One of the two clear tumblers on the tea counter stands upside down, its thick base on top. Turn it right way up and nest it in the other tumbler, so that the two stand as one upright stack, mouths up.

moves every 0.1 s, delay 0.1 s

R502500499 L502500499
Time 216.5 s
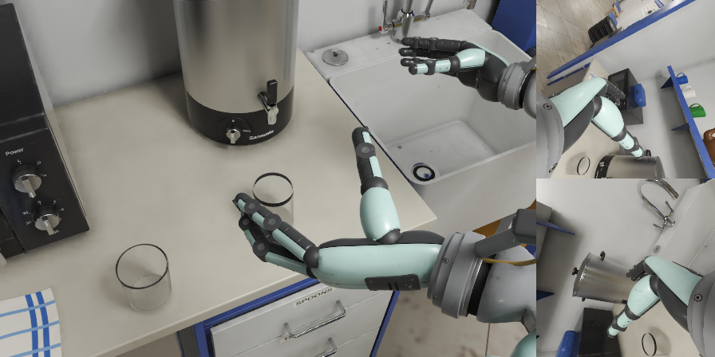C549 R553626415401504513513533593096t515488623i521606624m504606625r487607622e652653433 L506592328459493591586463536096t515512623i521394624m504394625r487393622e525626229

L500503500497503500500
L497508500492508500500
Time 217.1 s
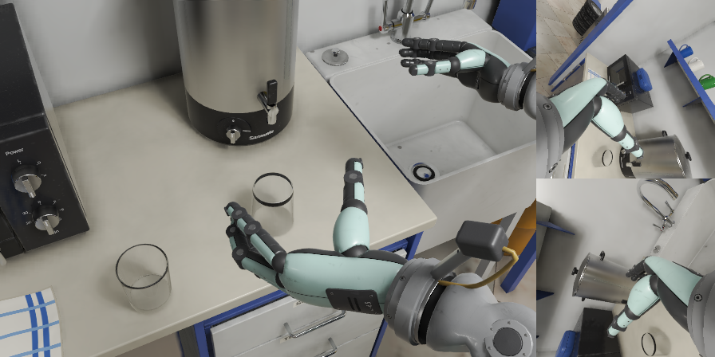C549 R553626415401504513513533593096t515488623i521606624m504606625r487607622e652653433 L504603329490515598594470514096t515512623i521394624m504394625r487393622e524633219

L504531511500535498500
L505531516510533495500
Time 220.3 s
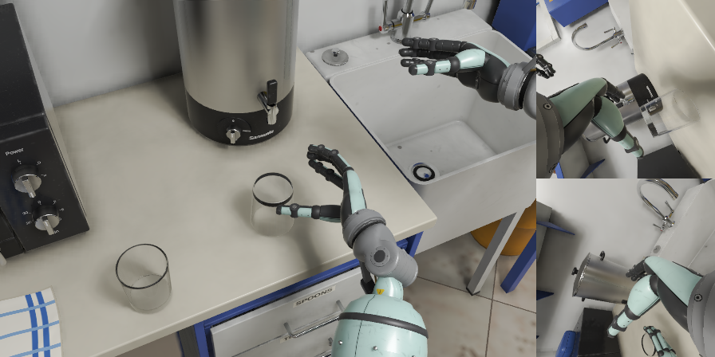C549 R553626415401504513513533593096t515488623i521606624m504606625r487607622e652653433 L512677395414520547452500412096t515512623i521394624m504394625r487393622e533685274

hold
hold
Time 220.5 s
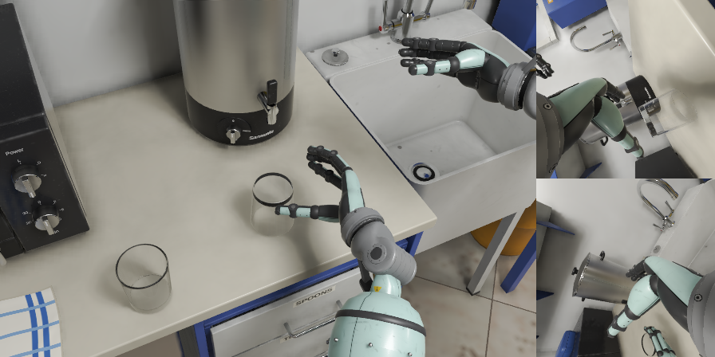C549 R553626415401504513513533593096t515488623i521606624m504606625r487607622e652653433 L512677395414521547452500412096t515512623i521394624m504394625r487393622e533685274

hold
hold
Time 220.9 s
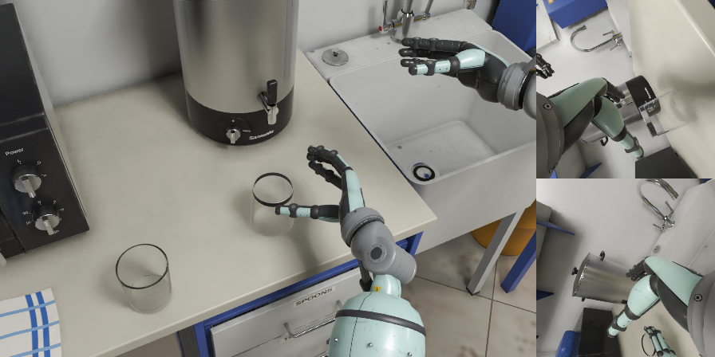C549 R553626415401504513513533593096t515488623i521606624m504606625r487607622e652653433 L512677395414521547452500412096t515512623i521394624m504394625r487393622e533685274

hold
L502501499
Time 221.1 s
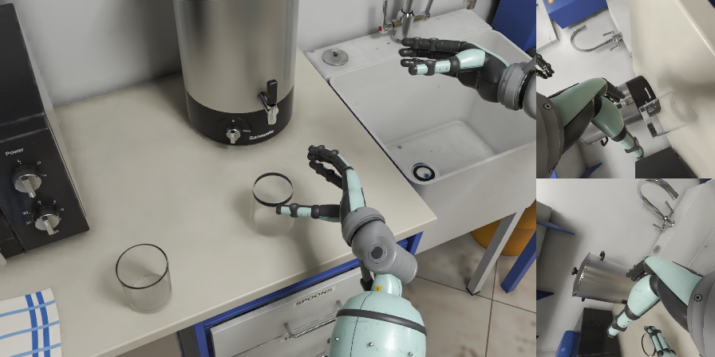C549 R553626415401504513513533593096t515488623i521606624m504606625r487607622e652653433 L512677395414521547452500412096t515512623i521394624m504394625r487393622e533685274

L499509500
L496519502
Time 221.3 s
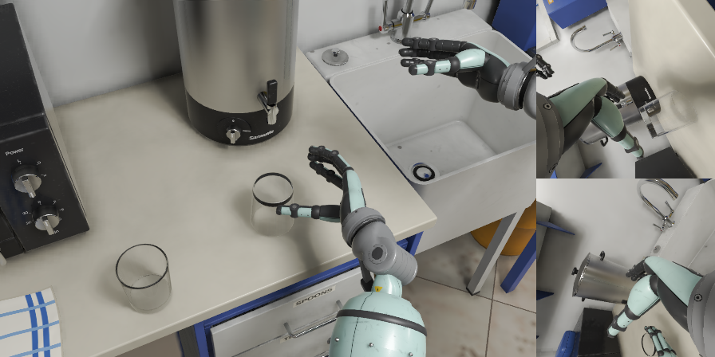C549 R553626415401504513513533593096t515488623i521606624m504606625r487607622e652653433 L512679396414521547452500412096t515512623i521394624m504394625r487393622e533686274

L491530504
L488536505
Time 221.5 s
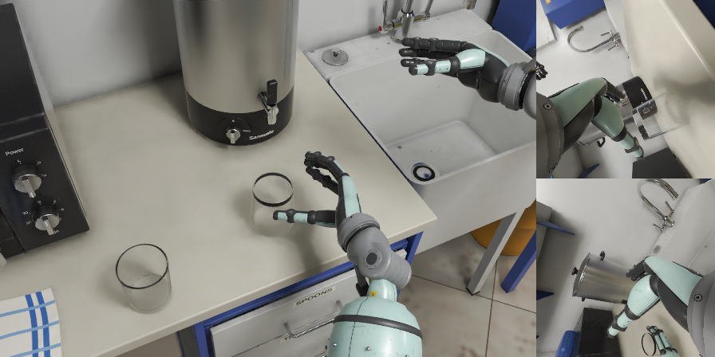C549 R553626415401504513513533593096t515488623i521606624m504606625r487607622e652653433 L510685397414521547452500412096t515512623i521394624m504394625r487393622e535689274

L487535506
L487528506
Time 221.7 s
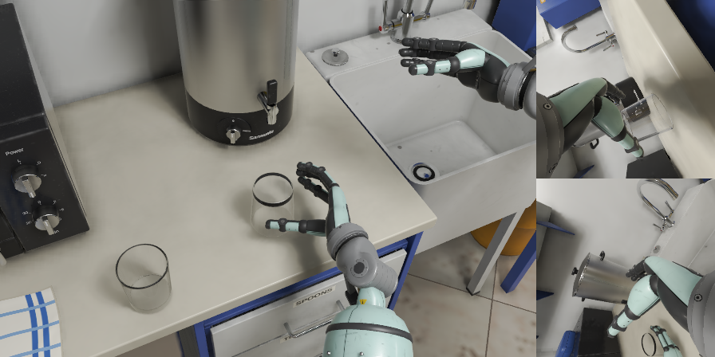C549 R553626415401504513513533593096t515488623i521606624m504606625r487607622e652653433 L506694398414521547452500412096t515512623i521394624m504394625r487393622e537693274

L489520506e503499507
L491513504e499492507
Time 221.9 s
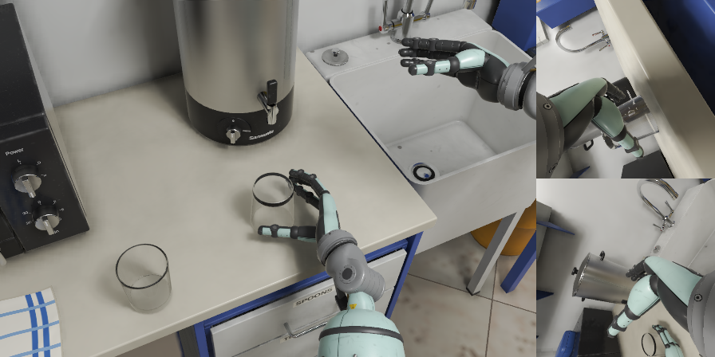C549 R553626415401504513513533593096t515488623i521606624m504606625r487607622e652653433 L504699399414521547452500412096t515512623i521394624m504394625r487393622e538694275

L495506502e498491506
hold
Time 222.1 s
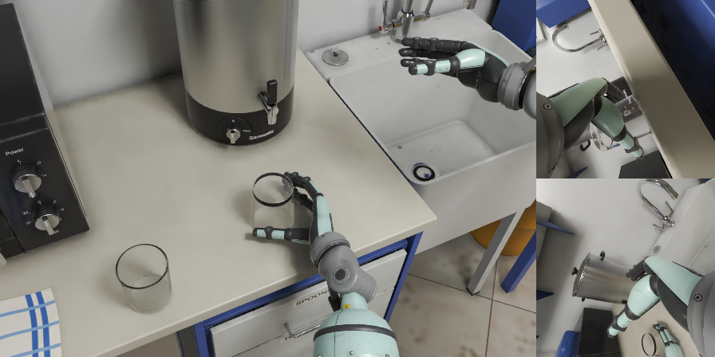C549 R553626415401504513513533593096t515488623i521606624m504606625r487607622e652653433 L502700400414521547452500412096t515512623i521394624m504394625r487393622e537692275

hold
hold
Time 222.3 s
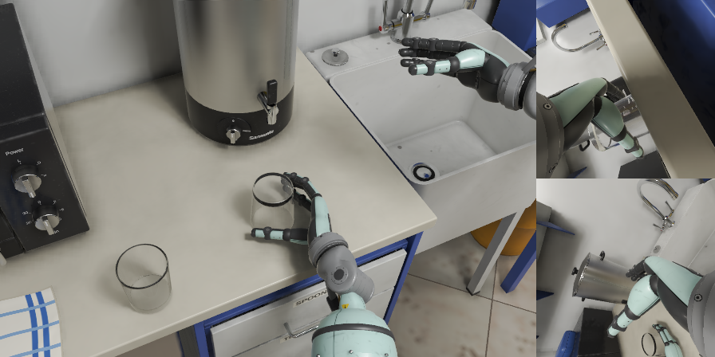C549 R553626415401504513513533593096t515488623i521606624m504606625r487607622e652653433 L502700400414521547452500412096t515512623i521394624m504394625r487393622e537692275

hold
Lt500499501i500502501m500502500r500502500
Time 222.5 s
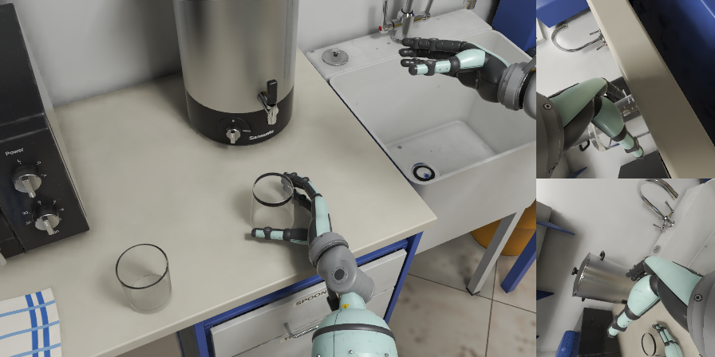C549 R553626415401504513513533593096t515488623i521606624m504606625r487607622e652653433 L502700400414521547452500412096t515512623i521394624m504394625r487393622e537692275

Lt500496501i500505501m500505500r500505500
Lt500496501m500505500r500505500
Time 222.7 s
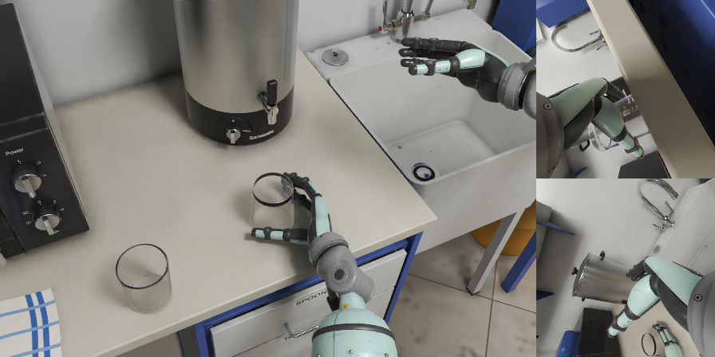C549 R553626415401504513513533593096t515488623i521606624m504606625r487607622e652653433 L502700400414521547452500412096t515510623i521397625m504396625r488396622e537692275

Lt500494501i500505500m500505500r500505500
Lt500493501i500505500m500505500r500505500
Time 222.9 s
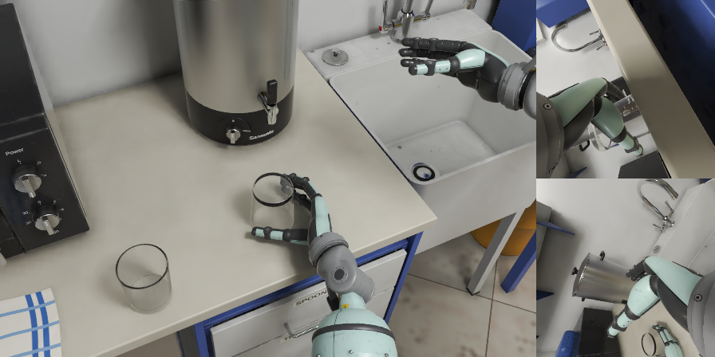C549 R553626415401504513513533593096t515488623i521606624m504606625r487607622e652653433 L502700400414521547452500412093t515508624i521400625m504399625r488399622e537692275

Li500505500m500505500r500505500
Lt500496500i500506500m500505500r500505500
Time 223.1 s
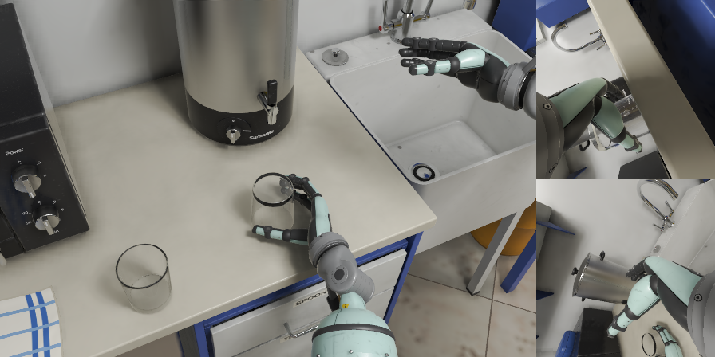C549 R553626415401504513513533593096t515488623i521606624m504606625r487607622e652653433 L502700400414521547452500412085t515503625i521404625m504402625r488402622e537692275

Lt500497500i500505500m500505500r500505500
Lt500497500i500505500m500505500r500505500
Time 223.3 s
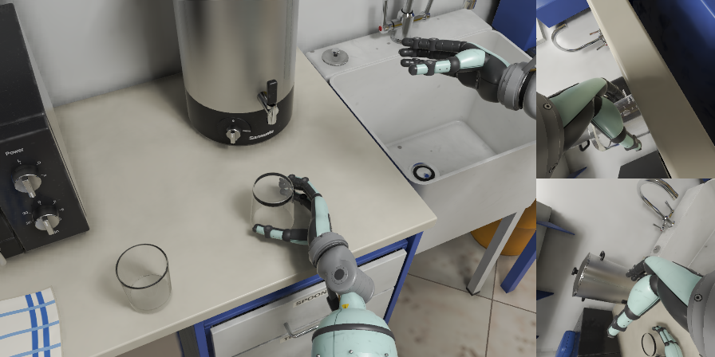C549 R553626415401504513513533593096t515488623i521606624m504606625r487607622e652653433 L502700400414521547452500412080t515501625i521407625m504405625r488405622e537692275

Lt500496500i500505500m500505500r500505500
Li500505500m500505500r500505500
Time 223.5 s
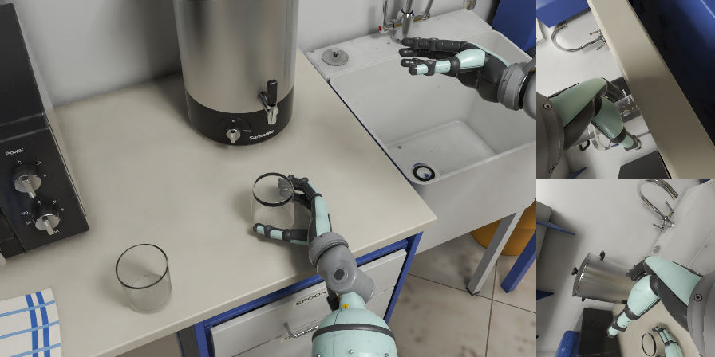C549 R553626415401504513513533593096t515488623i521606624m504606625r487607622e652653433 L502700400414521547452500412076t515500625i521410625m504408625r488408622e537692275

Lt500502500i500501500m500505500r500505500
Lm500505500r500505500
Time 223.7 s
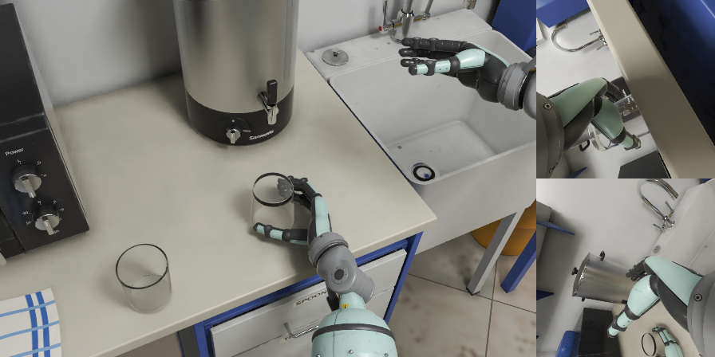C549 R553626415401504513513533593096t515488623i521606624m504606625r487607622e652653433 L502700400414521547452500412074t515500625i521410625m504411625r488411622e537692275

Lm500505500r500505500
Lt500487501i500508501m500503500
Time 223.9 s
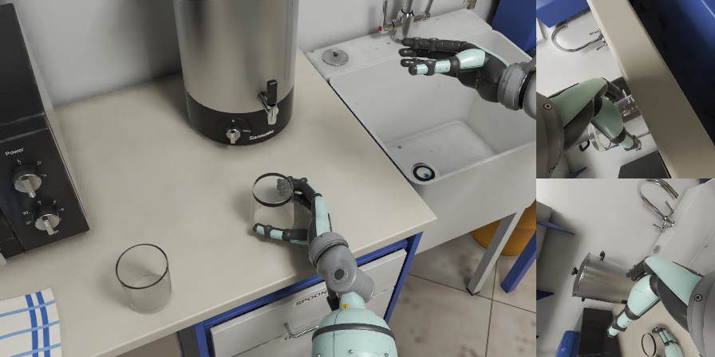C549 R553626415401504513513533593096t515488623i521606624m504606625r487607622e652653433 L502700400414521547452500412075t515502625i521410625m504413625r488414622e537692275

Lt501472499i500515500m500505499
L502497499t502461497i500520499m500508499r500505500
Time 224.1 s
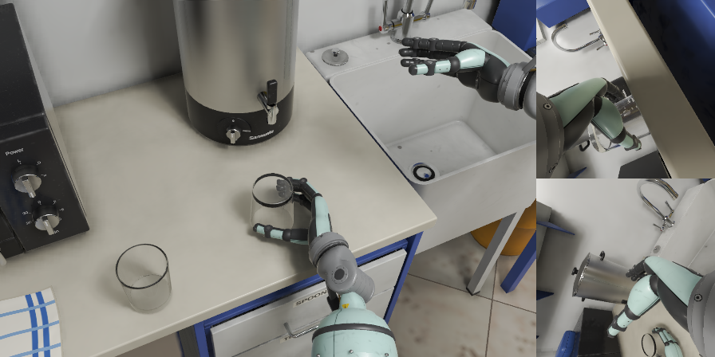C549 R553626415401504513513533593096t515488623i521606624m504606625r487607622e652653433 L502700400414521547452500412071t515499625i521413626m504414625r488414622e537692275

L502487499499500502500m500509498r500506500
L502474498498500505500t501465496i499521498m500511498
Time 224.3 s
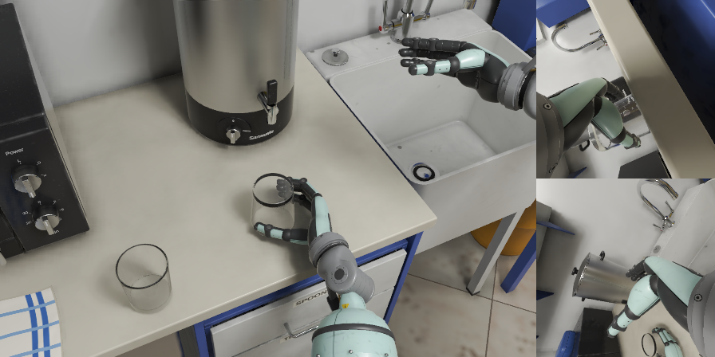C549 R553626415401504513513533593096t515488623i521606624m504606625r487607622e652653433 L502699400414521547452499412070t517497625i521412626m504414625r488415622e536691275

L500462495495502515500
L498457490490503525500t499465496
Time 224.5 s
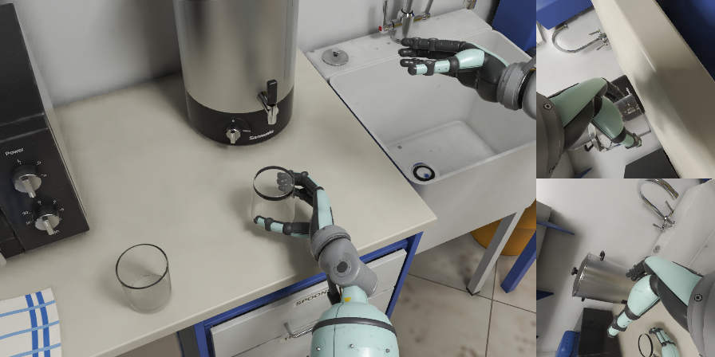C549 R553626415401504513513533593096t515488623i521606624m504606625r487607622e652653433 L502691399413513547451491413069t517497625i521413626m504414625r487415622e533685274

L495459487487504531500t498465496
L490466484486504533500
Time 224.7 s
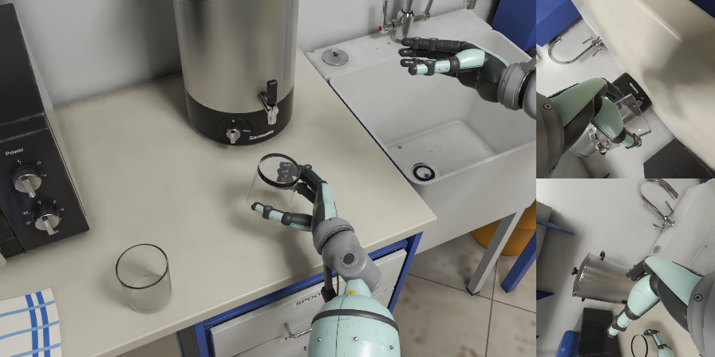C549 R553626415401504513513533593096t515488623i521606624m504606625r487607622e652653433 L501681397413497549453472416069t517497625i520413626m504414625r487415622e529675272

L486473482486504533500
L484476481486503533500
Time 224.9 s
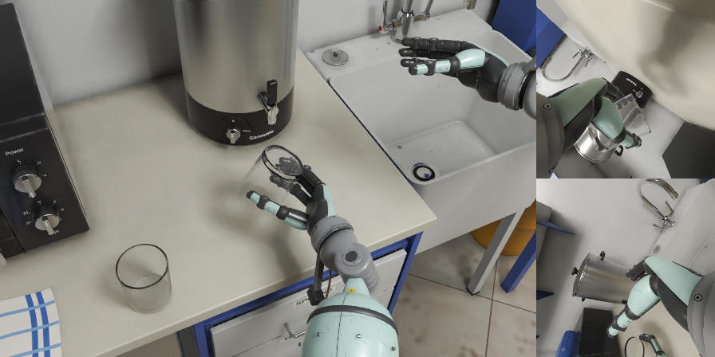C549 R553626415401504513513533593096t515488623i521606624m504606625r487607622e652653433 L497674393418481553461452422069t517497625i520413626m504414625r487415622e525667268

L481479479486503532500
L479482479486503532500
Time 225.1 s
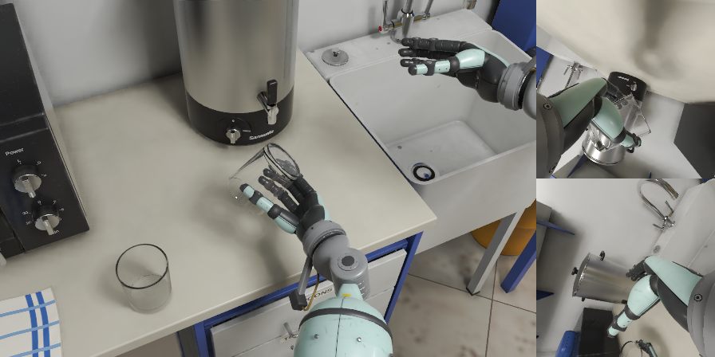C549 R553626415401504513513533593096t515488623i521606624m504606625r487607622e652653433 L493669389425467558473435429069t516497625i520413626m504414625r487415622e523660264

L476484478486503533500
L475486478486503533500
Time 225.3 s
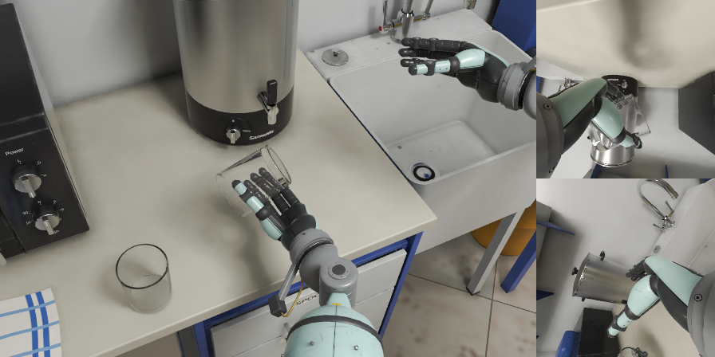C549 R553626415401504513513533593096t515488623i521606624m504606625r487607622e652653433 L489665385437456564490423437069t516497625i520413626m504414625r487415622e522654259

L474487478485502532500t498465496i500521498
L474488479485501532500
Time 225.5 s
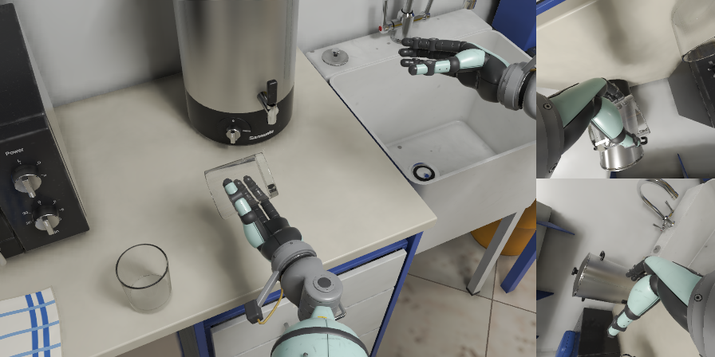C549 R553626415401504513513533593096t515488623i521606624m504606625r487607622e652653433 L483663381450449570509416446069t515497625i520413626m504414625r487415622e521649255

L473488479485501532500
L473490479485502532500
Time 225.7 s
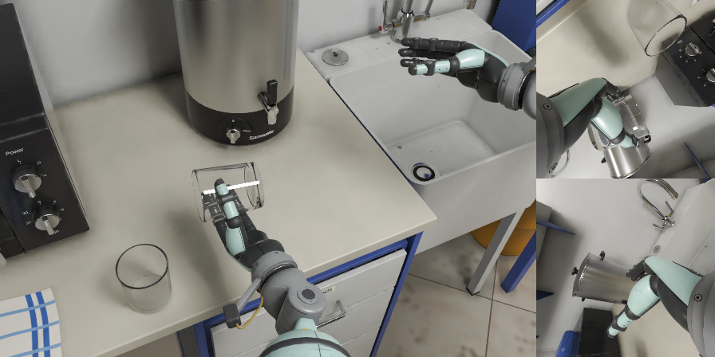C549 R553626415401504513513533593096t515488623i521606624m504606625r487607622e652653433 L477661376464447577530416455069t513497625i521413626m504413625r487414622e521645252

L473490480485502532500t502465496
L474492481485501532500
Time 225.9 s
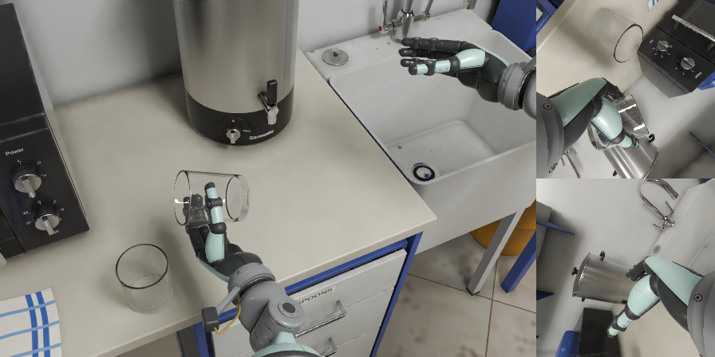C549 R553626415401504513513533593096t515488623i521606624m504606625r487607622e652653433 L472659372479449583549421464069t513497625i521413626m504413625r487414622e521643249

L475492482485501532500
L478493484485501532500
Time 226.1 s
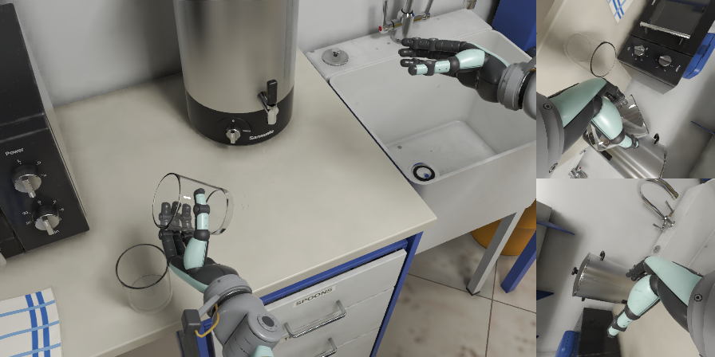C549 R553626415401504513513533593096t515488623i521606624m504606625r487607622e652653433 L466658369491455589568432472069t513497624i521413626m504414625r487414622e520643246

L480493486485500533500t504465496
L483494489485500532500
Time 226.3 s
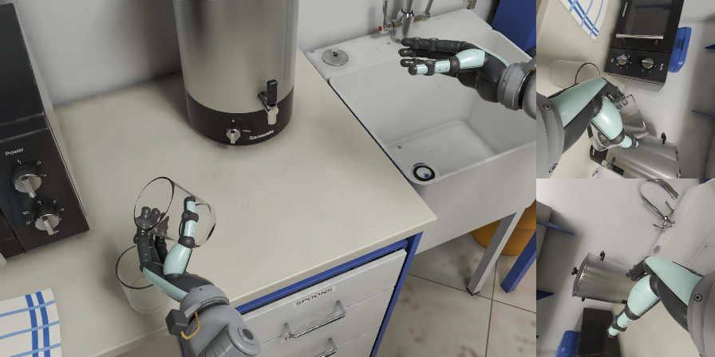C549 R553626415401504513513533593096t515488623i521606624m504606625r487607622e652653433 L461658366502465594583448479069t513497624i521413626m504414625r487414622e520644245

L487495492485501531500
L492497494486501529500
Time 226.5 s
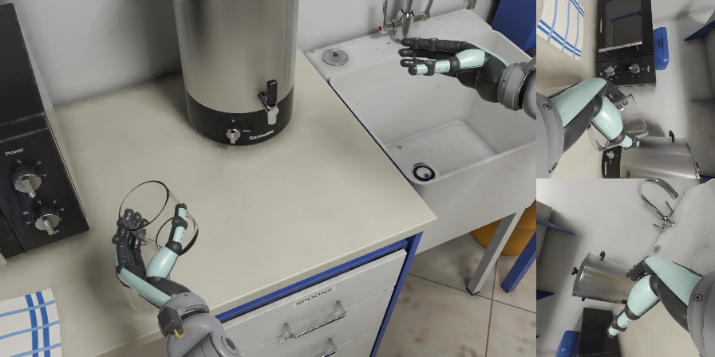C549 R553626415401504513513533593096t515488623i521606624m504606625r487607622e652653433 L457658364510478597593467483069t514497624i521413626m504414625r487414622e520647244

L497499495489500525500
L502500497491500520500e501549508
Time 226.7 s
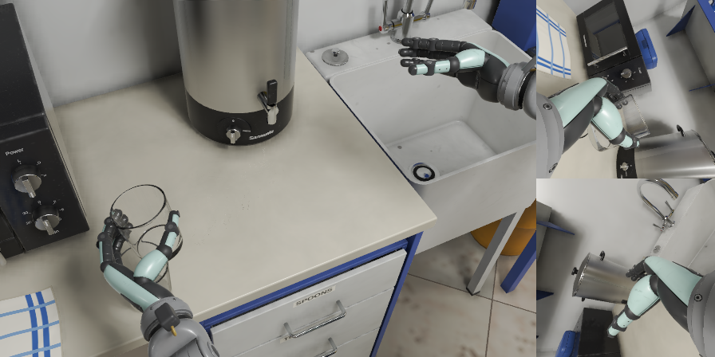C549 R553626415401504513513533593096t515488623i521606624m504606625r487607622e652653433 L454659363513489599598485485069t514497624i521413626m504414625r487414622e520652244

L506501499493499515500e504558511
L507505500496499510500e508556516
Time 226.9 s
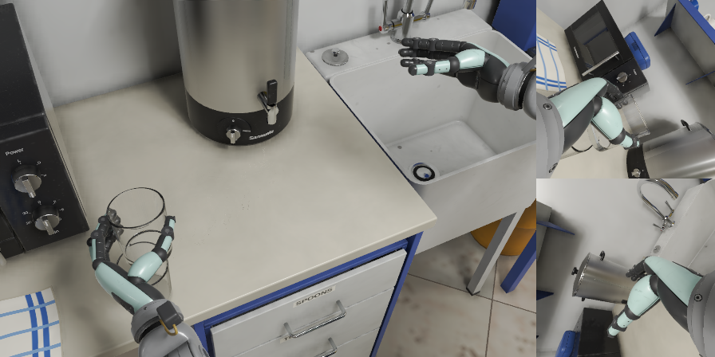C549 R553626415401504513513533593096t515488623i521606624m504606625r487607622e652653433 L453661363514497599599494486069t514497624i521413626m504414625r487414622e520662245

L507505498498498507500e510549517
L509503497e507527511
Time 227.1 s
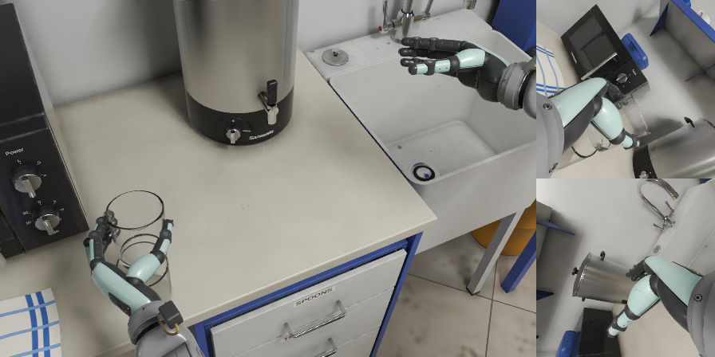C549 R553627415401504513513533593096t515488623i521606624m504606625r487607622e652653433 L452664363513500599599499487069t514497624i521413625m504414625r487414622e522673247

L510493498501500502500e503508509
Le501503509
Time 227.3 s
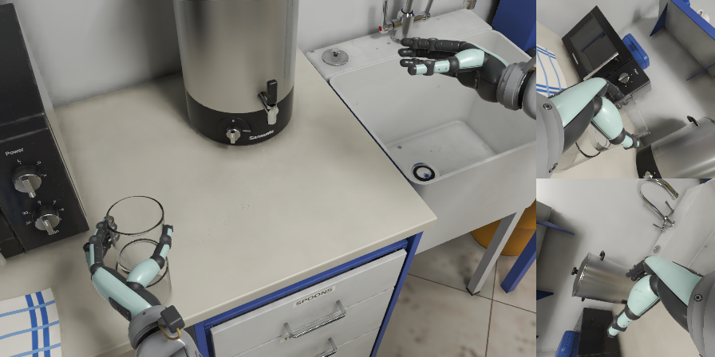C549 R553626415401504513513533593096t515488623i521606624m504606625r487607622e652653433 L452664363513500599599500487069t514497624i521413625m504414625r487414622e522674248

hold
hold
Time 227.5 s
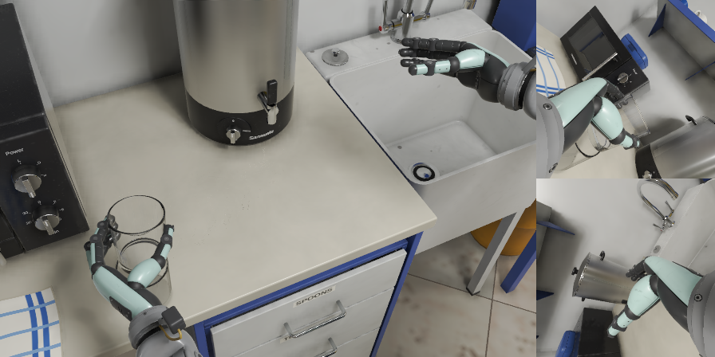C549 R553626415401504513513533593096t515488623i521606624m504606625r487607622e652653433 L452664363514499599599500486069t514497624i521413625m504414625r487414622e522673247

hold
hold
L509494499
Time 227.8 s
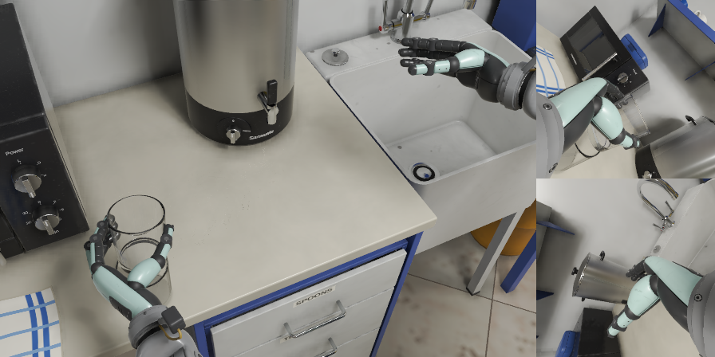C549 R553626415401504513513533593096t515488623i521606624m504606625r487607622e652653433 L452664363514499599599500486069t514497624i521413625m504414625r487414622e522673247

hold
Lt504465496m500510499
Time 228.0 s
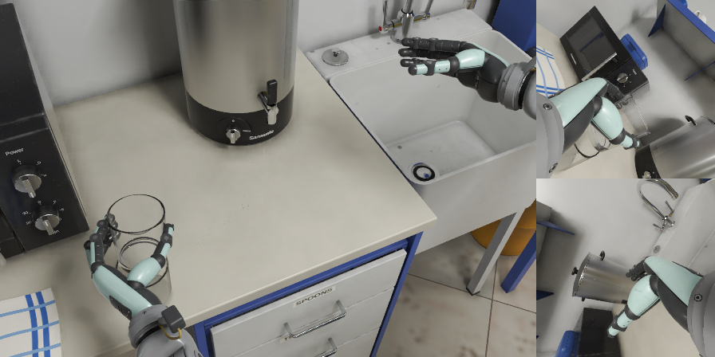C549 R553626415401504513513533593096t515488623i521606624m504606625r487607622e652653433 L452663363514499599599500486069t514497624i521413625m504414625r487414622e522673248

hold
hold
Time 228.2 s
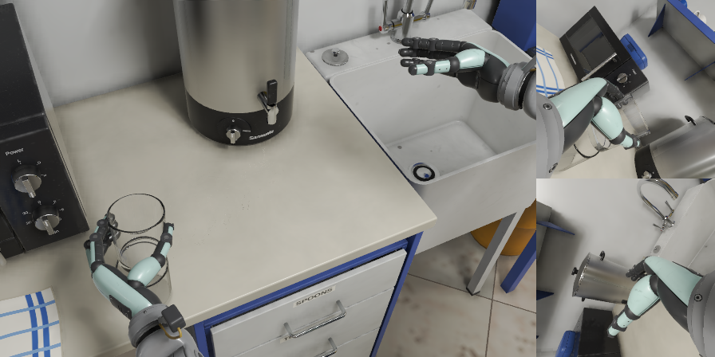C549 R553626415401504513513533593096t515488623i521606624m504606625r487607622e652653433 L452663363514499599599500486069t516497624i520413625m504414625r487415622e522673248

L508496498
L506498497499499501500
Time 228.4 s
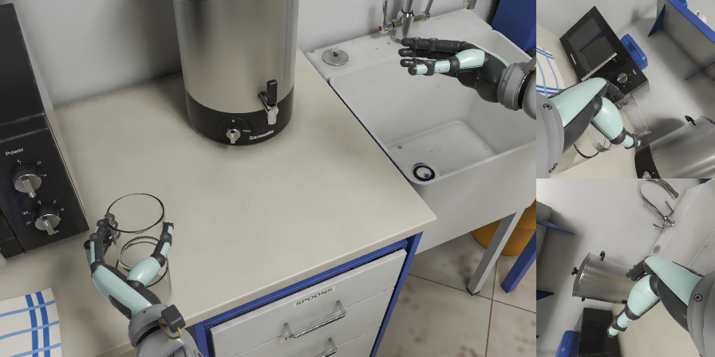C549 R553626415401504513513533593096t515488623i521606624m504606625r487607622e652653433 L452663363514499599599500486069t516497624i520413625m503414625r487415622e522673248

L505500497498500501500t501465496m501510499r501506499
L504501497
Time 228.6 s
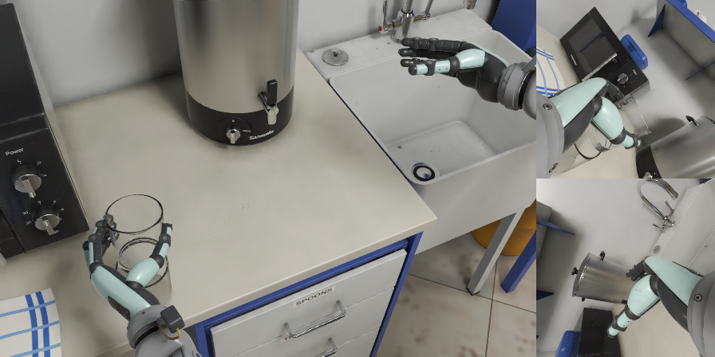C549 R553626415401504513513533593096t515488623i521606624m504606625r487607622e652653433 L451664363514501599599501486069t516497624i520413625m504414625r487415622e522674248

L504501497e504510514
L505500498500500500500e503506513
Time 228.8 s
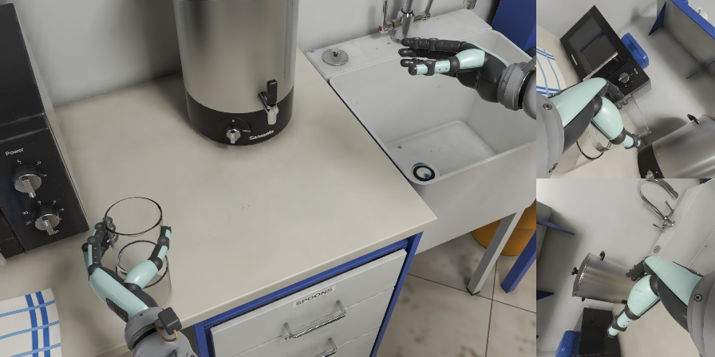C549 R553626415401504513513533593096t515488623i521606624m504606625r487607622e652653433 L451666363514501599599501486069t516497624i520413625m504414625r488415621e523675249

L506500498
L506500499t500465496
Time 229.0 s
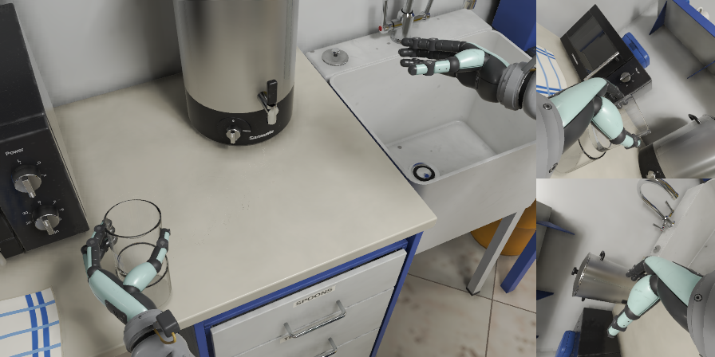C549 R553626415401504513513533593096t515488623i521606624m504606625r487607622e652653433 L451666363514501599599501486069t516497624i521413625m504414625r488415621e523676249

L506500499
L507500500
